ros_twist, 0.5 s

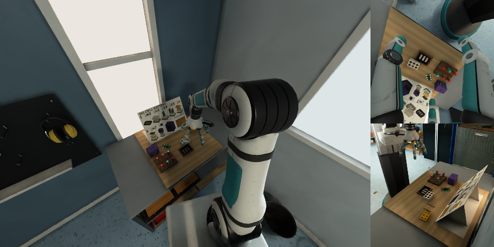R 517 -5 1130, 0 -1 -100, 0 100 -1, 158, tips 0 -90 147, 85 -28 147, 53 73 147, -53 73 147, -85 -28 147. Base. Camera 18 175 1738, 69 -17 -70, -23 -97 0

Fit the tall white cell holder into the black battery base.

twist: {linear: {x: 0.006, y: -0.009, z: -0.003}, angular: {x: 0.01, y: 0.01, z: 0.00}}
gripper: {position: 0.158}
thumb: {thumb_x: 0.000, thumb_y: 0.000, thumb_z: 0.000}
index: {index_x: 0.000, index_y: 0.000, index_z: 0.000}
middle: {middle_x: 0.000, middle_y: 0.000, middle_z: 0.000}
ring: {ring_x: 0.000, ring_y: 0.000, ring_z: 0.000}
little: {little_x: 0.000, little_y: 0.000, little_z: 0.000}
cmd_vel: {linear: {x: 0.105, y: -0.182}, angular: {z: 0.004}}
